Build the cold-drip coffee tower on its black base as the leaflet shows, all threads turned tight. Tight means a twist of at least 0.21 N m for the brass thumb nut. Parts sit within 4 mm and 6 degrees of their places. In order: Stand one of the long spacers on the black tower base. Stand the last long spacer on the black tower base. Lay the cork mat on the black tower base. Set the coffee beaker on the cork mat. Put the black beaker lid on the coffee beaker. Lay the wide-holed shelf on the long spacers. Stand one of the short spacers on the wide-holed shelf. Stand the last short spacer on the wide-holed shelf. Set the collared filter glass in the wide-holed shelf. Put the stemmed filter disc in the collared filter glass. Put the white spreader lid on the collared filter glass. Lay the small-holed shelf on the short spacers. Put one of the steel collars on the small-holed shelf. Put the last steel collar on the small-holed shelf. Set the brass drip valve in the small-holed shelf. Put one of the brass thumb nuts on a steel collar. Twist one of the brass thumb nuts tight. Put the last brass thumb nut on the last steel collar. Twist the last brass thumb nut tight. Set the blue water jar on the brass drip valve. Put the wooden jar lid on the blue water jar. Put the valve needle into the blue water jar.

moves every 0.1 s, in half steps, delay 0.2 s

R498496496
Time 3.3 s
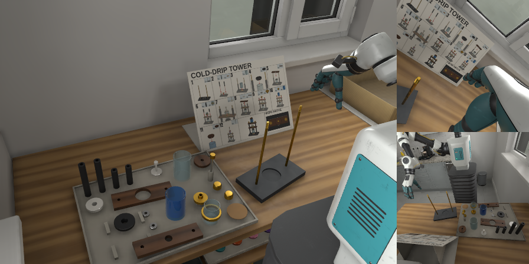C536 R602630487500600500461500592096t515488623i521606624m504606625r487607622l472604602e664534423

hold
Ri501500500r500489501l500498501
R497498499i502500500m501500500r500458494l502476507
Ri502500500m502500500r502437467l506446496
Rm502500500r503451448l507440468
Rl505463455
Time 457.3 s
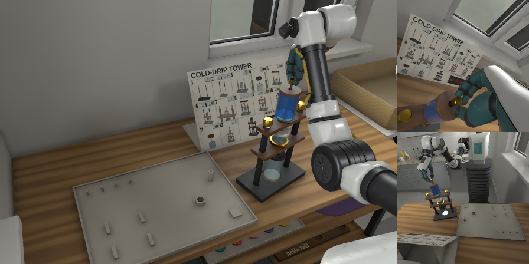C536 R568605467499600502493498600009t515533624i523561625m507554625r490543556l478542551e575610383

R498508496
R498508496
R498508496
R498506496
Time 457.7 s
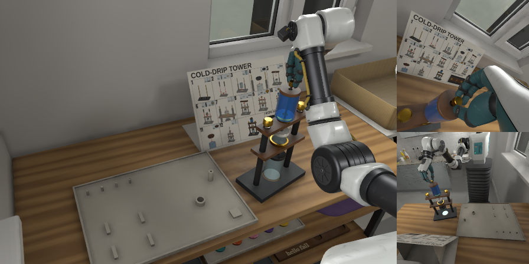C536 R568607467499600502492498600009t515533624i523561625m507554625r490543556l478542551e575611383

R498504496
R496502497
hold
hold
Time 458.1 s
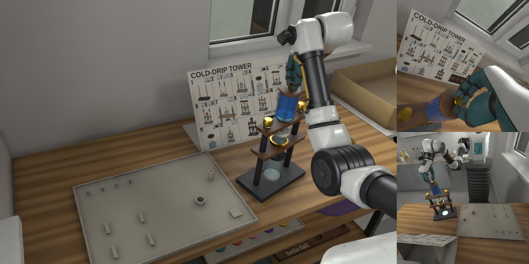C536 R568609467499600502493498600009t515533624i523561625m507554625r490543556l478542551e575612382

hold
Rt500504499i500497499m500499500
R498494496t500499500i500499500m500499500
Rt500498500i500502500m500502500
R498492496t500496500i500504500m500505500
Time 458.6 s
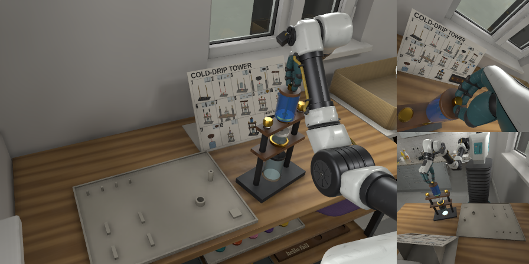C536 R568610467499600502493498600009t515533624i524561625m507554625r490543556l478542551e575612382

R499482498t500490500i500511500m500513500r500499502l500499501
R501468497t500492500i500509500m500515500r501497503l501498505
R506450499t500495500i500504500r500498506l500499503
R519442502498502501500t500499500r500499504l501498503
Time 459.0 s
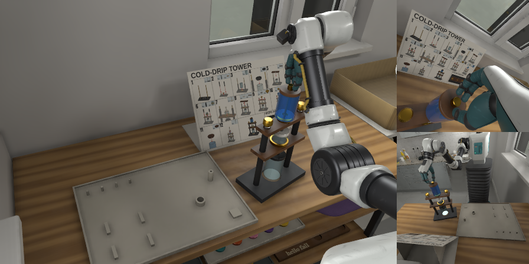C536 R568608467499600502492498600025t515526624i524569626m507563625r490542557l478541552e575612382

R547446511l501498503
R574460516497500499500r500500502
R586478519r500500502l500500502
R583486520r500500502l500500502
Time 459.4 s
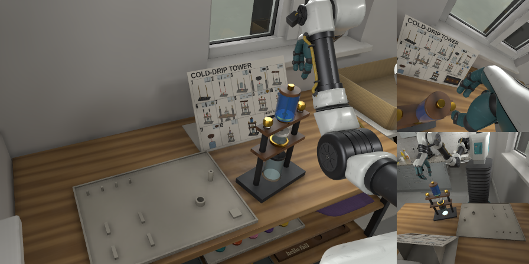C536 R574598469499600501493499600032t515523624i524570625m507571625r490540562l479539557e577604386

R570490517r500500502
R552492511r500500502
R529494504l500501501
R509496500499500498500
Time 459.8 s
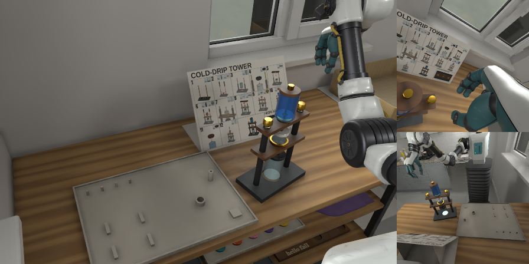C536 R590596473499600500493500600032t515523624i524570625m507571625r490540565l478538559e588599389

hold
hold
hold
hold
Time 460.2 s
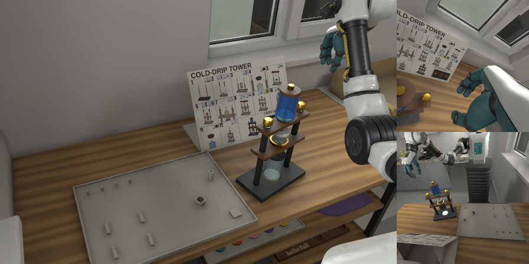C536 R592596474500600499493501600032t515523624i524570625m507571625r490540566l478539560e590598390

hold
hold
hold
hold
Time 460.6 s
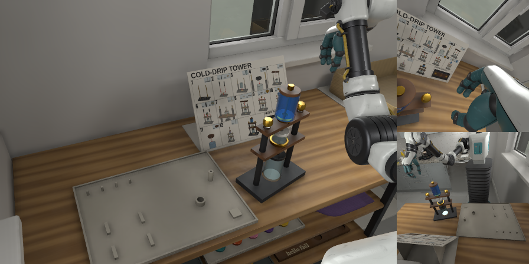C536 R593596474500600499493501600032t515523624i524570625m507571625r490540566l478539560e590598389

hold
hold
hold
